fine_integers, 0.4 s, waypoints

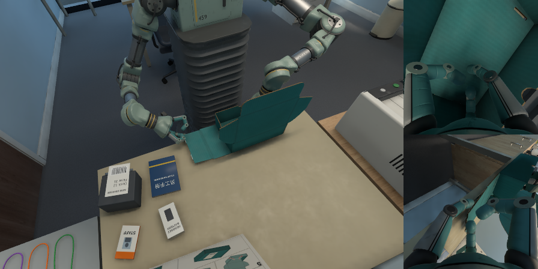R 399 -249 8, 34 75 -57, 39 44 81, 9, tips 0 -1 146, 16 9 108, -16 10 109. L 455 26 18, 5 -31 -95, -48 -84 25, 9, tips 0 0 146, 16 -9 108, -17 -10 108. Base. Camera 906 -321 704, -57 15 -81, 35 93 -7
39945,-24877,840,7911,25668,13870,937,0,-63,14645,1620,928,10835,-1612,959,10866,45545,2638,1780,27587,-6881,1851,936,0,-38,14628,1614,-899,10789,-1666,-951,10800,0,0,0

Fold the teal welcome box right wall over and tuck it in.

40798,-24125,6699,5380,24451,16193,946,0,-35,14629,1653,958,10867,-1597,914,10866,45477,2715,910,27645,-6876,1794,1329,0,607,14999,1621,-909,10782,-1662,-958,10836,-3,0,-2
